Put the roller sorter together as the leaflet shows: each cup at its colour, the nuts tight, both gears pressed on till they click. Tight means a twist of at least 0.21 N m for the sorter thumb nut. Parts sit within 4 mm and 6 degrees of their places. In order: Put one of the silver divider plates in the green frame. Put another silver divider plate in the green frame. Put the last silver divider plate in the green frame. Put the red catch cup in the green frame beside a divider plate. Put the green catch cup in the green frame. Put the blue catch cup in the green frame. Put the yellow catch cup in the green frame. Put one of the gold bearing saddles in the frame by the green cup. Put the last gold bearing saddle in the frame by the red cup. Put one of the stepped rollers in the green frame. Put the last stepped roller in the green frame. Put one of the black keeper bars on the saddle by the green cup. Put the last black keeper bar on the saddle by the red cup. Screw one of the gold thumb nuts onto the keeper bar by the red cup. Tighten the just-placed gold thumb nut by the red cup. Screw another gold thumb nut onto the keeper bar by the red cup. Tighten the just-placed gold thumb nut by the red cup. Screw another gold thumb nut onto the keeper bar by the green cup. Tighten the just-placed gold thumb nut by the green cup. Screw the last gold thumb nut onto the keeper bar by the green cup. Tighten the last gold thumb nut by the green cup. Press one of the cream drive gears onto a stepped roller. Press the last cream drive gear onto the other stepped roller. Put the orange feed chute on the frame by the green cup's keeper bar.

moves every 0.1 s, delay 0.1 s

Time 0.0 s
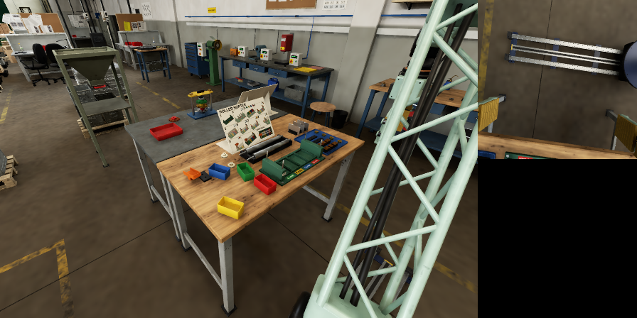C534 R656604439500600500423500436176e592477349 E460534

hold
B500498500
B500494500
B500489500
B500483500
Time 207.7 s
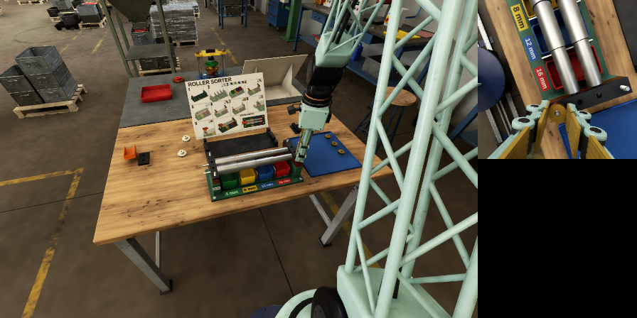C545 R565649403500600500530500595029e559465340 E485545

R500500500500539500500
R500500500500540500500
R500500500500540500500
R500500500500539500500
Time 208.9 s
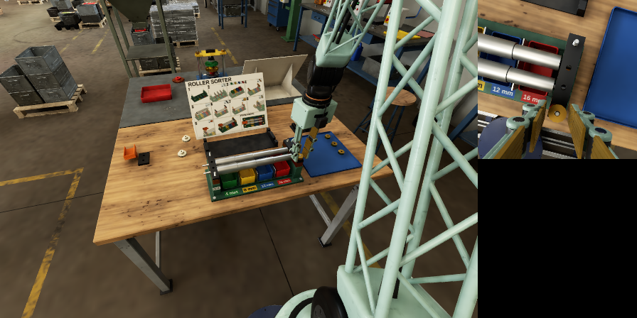C545 R565649403500600500590500544039e559465340 E485545

R500500500500461500500
R500500500500462500500
R500500500500462500500
R500500500500462500500
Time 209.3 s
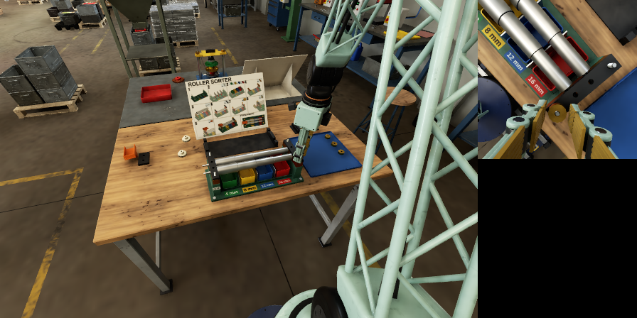C545 R565649403500600500550500587039e559465340 E485545

R500500500500461500500
R500500500500461500500
R500500500500462500500
R500500500500462500500
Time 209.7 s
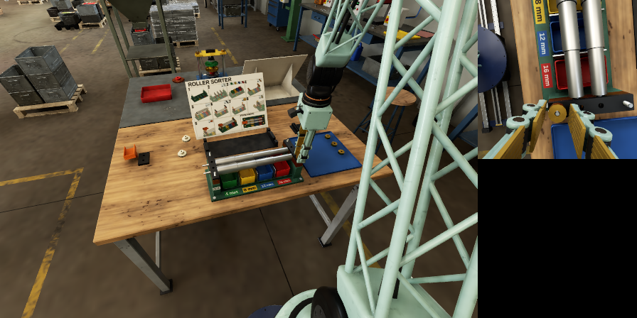C545 R565649403500600500492500600039e559465340 E485545

R500500500500462500500
R500500500500462500500
R500500500500462500500
R500500500500462500500
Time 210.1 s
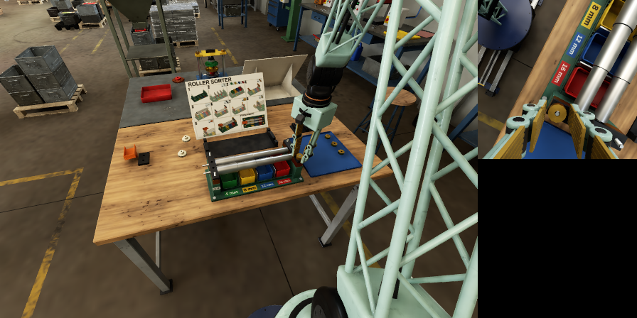C545 R565649403500600500432500573039e559465339 E485545

R500500500500462500500
R500500500500461500500
R500500500500462500500
R500500500500462500500
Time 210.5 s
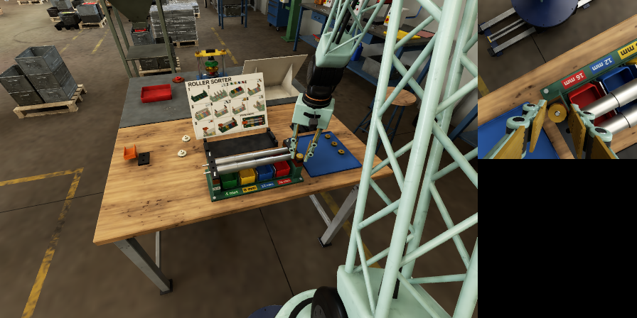C545 R565649403500600500402500522039e559465339 E485545

R500500500500462500500
R500500500500462500500
R500500500500462500500
R500500500500462500500
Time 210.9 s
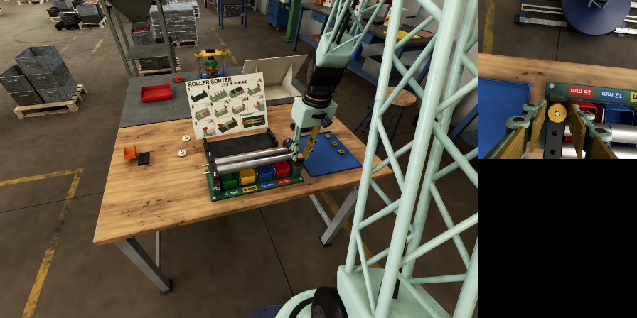C545 R565649403500600500407500463039e559465339 E485545

R500500500500461500500
R500500500500461500500
R500500500500464500461
R500500500500472500500
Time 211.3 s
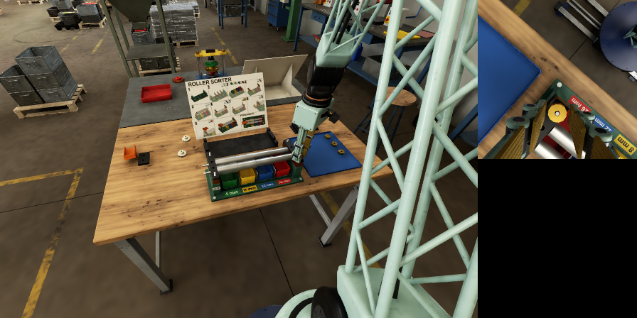C545 R565649403500600500443500418039e559465340 E485545

R500500500500482500500
R500500500500491500500
hold
hold
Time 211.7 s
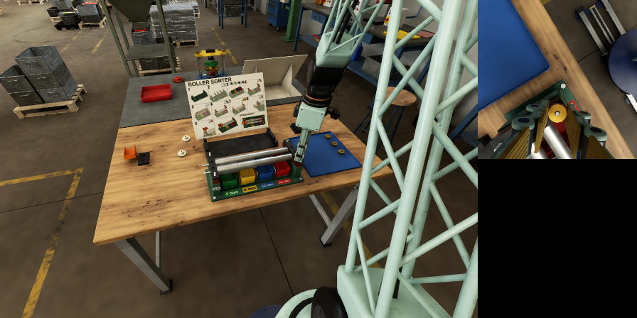C545 R565649403500600500459500409029e559465340 E485545

hold
hold
R500500500500510500500
R500500500500521500500
R500500500500529500500
